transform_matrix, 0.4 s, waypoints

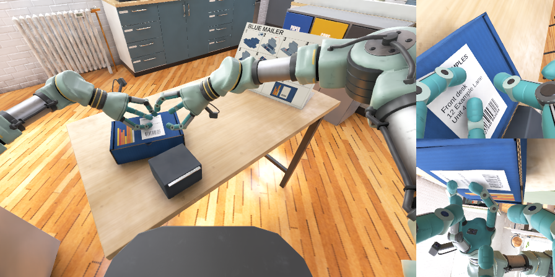R 573 128 929, 8 81 -58, -93 28 25, 52, tips 0 -34 147, 29 17 146, -29 17 147. L 618 200 881, 24 -75 -61, 18 -59 79, 32, tips 0 18 147, 26 -17 150, -11 -21 146. Base. Head 0 44. Camera 108 1 1282, 71 0 -70, 0 -100 0
right matrix: -0.368 -0.926 0.084 0.573 -0.516 0.279 0.810 0.128 -0.773 0.254 -0.581 0.929; gripper: 0.052; thumb: 0.000 -0.034 0.147; index: 0.029 0.017 0.146; middle: -0.029 0.017 0.147
left matrix: 0.953 0.184 0.242 0.618 0.304 -0.586 -0.751 0.200 0.004 0.789 -0.614 0.881; gripper: 0.032; thumb: 0.000 0.018 0.147; index: 0.026 -0.017 0.150; middle: -0.011 -0.021 0.146
base: 0.000 0.000 0.000
head: 0.001 0.773

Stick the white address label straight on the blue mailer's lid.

right matrix: -0.384 -0.923 0.020 0.610 -0.696 0.304 0.650 0.040 -0.606 0.236 -0.760 0.946
left matrix: 0.953 0.187 0.238 0.578 0.303 -0.588 -0.750 0.189 -0.001 0.787 -0.617 0.869; gripper: 0.031; index: 0.023 -0.022 0.151; middle: -0.015 -0.010 0.147
head: -0.001 0.772
